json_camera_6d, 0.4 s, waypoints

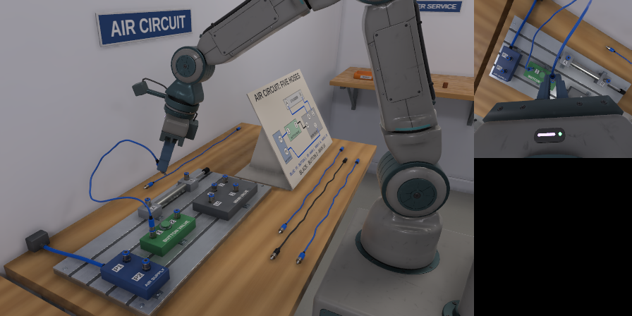R -160 12 795, -34 86 37, -9 -43 90, 10. Base. Camera 516, 0 -91 -41
{"arm": {"position": [-0.160, 0.012, 0.795], "rotation": [-0.937, -0.270, -0.222, -0.091, -0.426, 0.900], "gripper": 0.010}, "base": [0.000, 0.000, 0.000]}

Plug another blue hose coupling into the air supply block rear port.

{"arm": {"position": [-0.194, 0.082, 0.707], "rotation": [-0.785, -0.608, -0.116, 0.185, -0.408, 0.894], "gripper": 0.000}, "base": [0.000, 0.000, 0.000]}
